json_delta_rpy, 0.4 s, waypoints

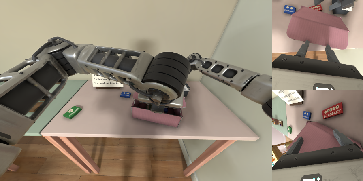R 597 -3 1062, 6 64 -76, 50 -68 -53, 104. L 386 5 1117, 57 -1 -82, -2 -100 0, 56. Base. Head 14 36. Camera 125 21 1358, 79 20 -59, 24 -97 0

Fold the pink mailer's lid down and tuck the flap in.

{"right": {"position": {"x": -1.4, "y": -0.5, "z": -18.5}, "rotation": {"roll": 0.0, "pitch": 0.0, "yaw": -0.1}}, "left": {"position": {"x": 0.1, "y": 0.1, "z": -4.3}, "rotation": {"roll": 0.2, "pitch": -2.0, "yaw": 0.0}}, "base": {"forward": 0.1, "left": 0.1, "turn_left": 0.0}}
